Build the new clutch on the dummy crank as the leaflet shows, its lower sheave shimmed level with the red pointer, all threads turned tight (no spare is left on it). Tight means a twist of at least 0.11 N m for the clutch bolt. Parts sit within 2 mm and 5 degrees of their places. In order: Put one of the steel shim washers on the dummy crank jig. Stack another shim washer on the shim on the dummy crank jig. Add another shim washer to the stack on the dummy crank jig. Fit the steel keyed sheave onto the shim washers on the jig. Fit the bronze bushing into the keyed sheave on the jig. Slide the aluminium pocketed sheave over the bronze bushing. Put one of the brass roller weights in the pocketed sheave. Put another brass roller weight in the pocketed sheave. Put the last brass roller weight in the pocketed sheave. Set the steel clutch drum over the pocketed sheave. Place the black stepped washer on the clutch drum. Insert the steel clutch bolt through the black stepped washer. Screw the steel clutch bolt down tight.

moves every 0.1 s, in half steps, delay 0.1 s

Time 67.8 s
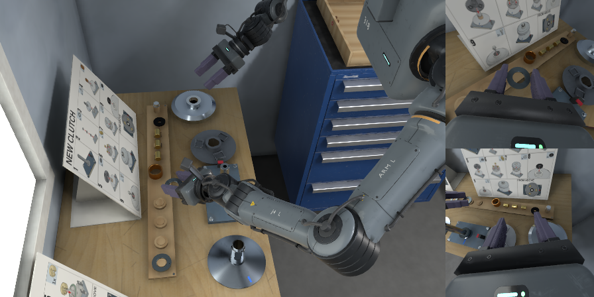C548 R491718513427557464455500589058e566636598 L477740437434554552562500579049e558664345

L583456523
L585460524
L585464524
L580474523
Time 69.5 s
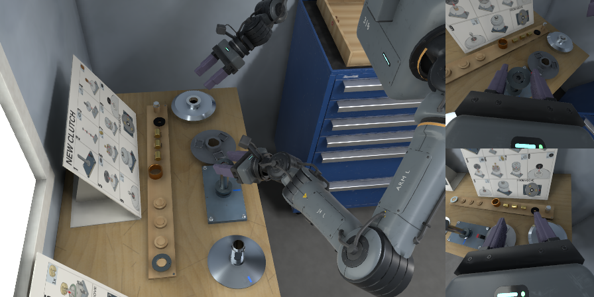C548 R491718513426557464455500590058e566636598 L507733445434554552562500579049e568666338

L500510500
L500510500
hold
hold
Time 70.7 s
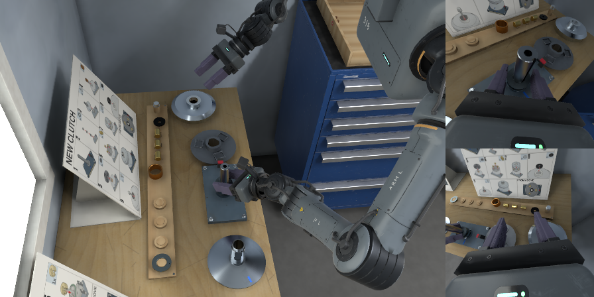C548 R491718513426557464455500590058e566636598 L507754445434554552562500579049e569675346

hold
hold
L500502500500500500513
hold
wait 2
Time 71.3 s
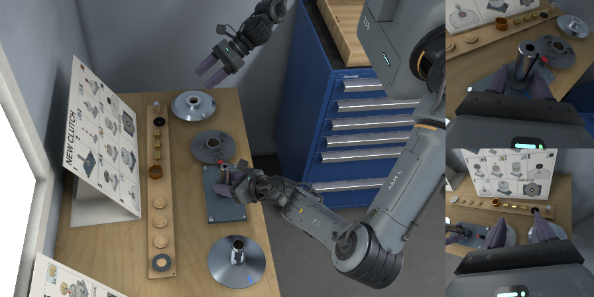C548 R491718513426557464455500590058e566636598 L507754445434554552562500579051e569675347

hold
hold
L500498500
hold
hold
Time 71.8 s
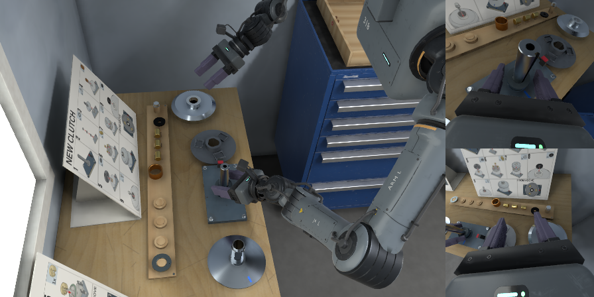C548 R491718513426557464455500590058e566636598 L507754445434554552562500579062e569675347

hold
L500470500
L500436500
L500410497e492456464
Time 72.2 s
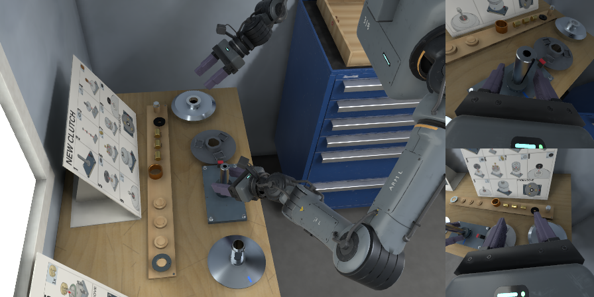C548 R491718513426557464455500590058e566636598 L508745445434554552562500579062e569673344

L500398493
L503400480497504498500
L508410460495508496500
L509440432494514495500
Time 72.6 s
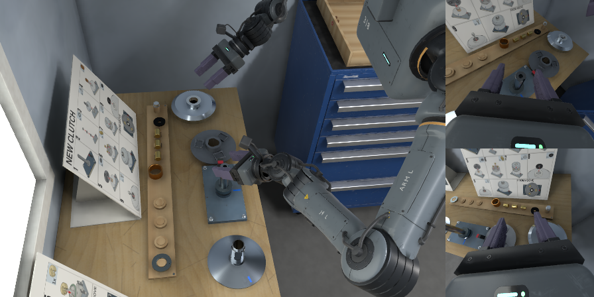C548 R491718513426557464455500589058e566636598 L508726440436556553564501577062e570659333

L515476408493518492500
L518508398492520491500
L519532399492520491500
L518546401493520492500
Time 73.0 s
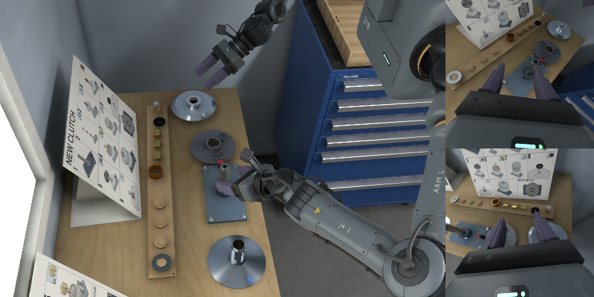C548 R491718513427557464455500589058e566636598 L512726419447563557574501567062e581645321

L518550401493520492500
L517550402490520493500e521472486
L516548407490518493500
L511538426493514492500
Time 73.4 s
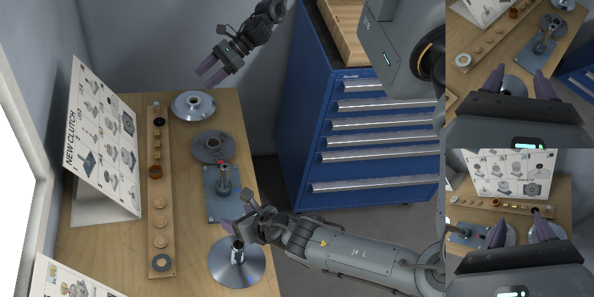C548 R491718513426557464455500590058e566636598 L516737398459569560583501555062e587639318

L509526449496510495500
L504512475
L502504491
hold
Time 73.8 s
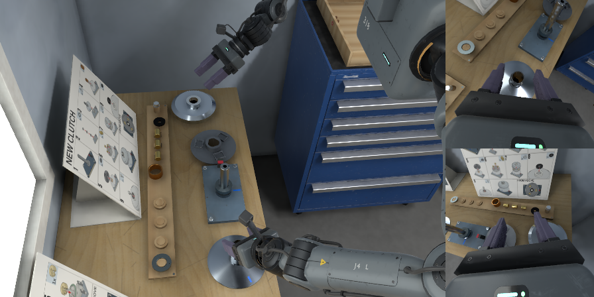C548 R491718513426557464455500590058e566636598 L517740391463570561586500552062e588639317

hold
L495522506
L493546512
L496556512
L499556504
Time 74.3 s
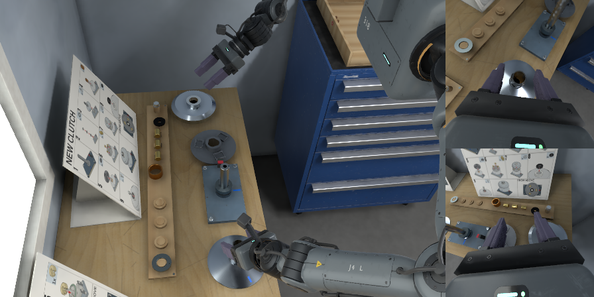C548 R491718513426557464455500590058e566636598 L516748393463570561586500552062e584644320

L500546500
L500532500
L500518500
hold
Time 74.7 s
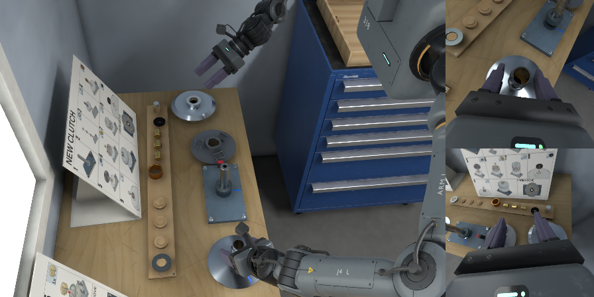C548 R491718513426557464455500590058e566636598 L516756393463570561586500552062e581648322

hold
hold
L500500500498500499493
hold
hold
